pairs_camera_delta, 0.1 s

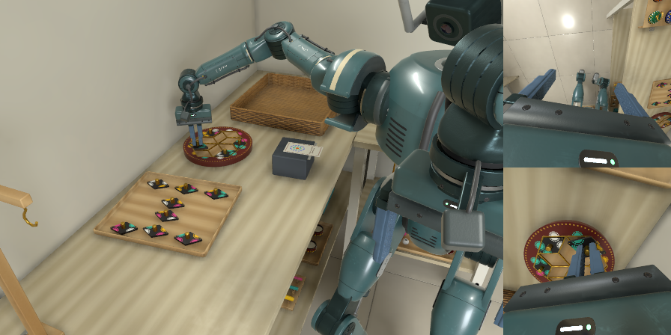R -179 -88 1340, 4 82 56, -99 9 -6, 11. L 185 109 402, 4 83 56, -74 -35 57, 110. Base. Camera 749, -4 -83 -56

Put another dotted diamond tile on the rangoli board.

R: position x=+7 y=-2 z=+11 rotation rx=+0.4 ry=+8.3 rz=+5.6 grip=-11 | L: position x=+0 y=+0 z=+0 | base forward=+0 left=+0 turn_left=+0.0
